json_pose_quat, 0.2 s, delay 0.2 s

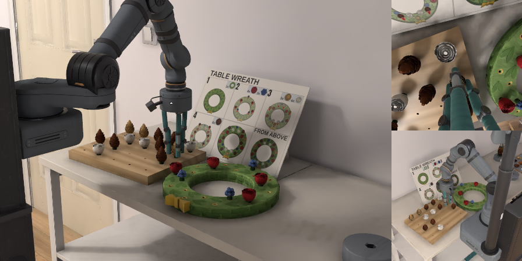R 509 -47 54, 0 0 -100, 49 -87 0, 32. Camera -645 -1271 649, 68 67 -30, 70 -71 1
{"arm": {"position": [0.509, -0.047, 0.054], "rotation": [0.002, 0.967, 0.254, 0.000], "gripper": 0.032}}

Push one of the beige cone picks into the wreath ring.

{"arm": {"position": [0.509, -0.047, 0.074], "gripper": 0.026}}
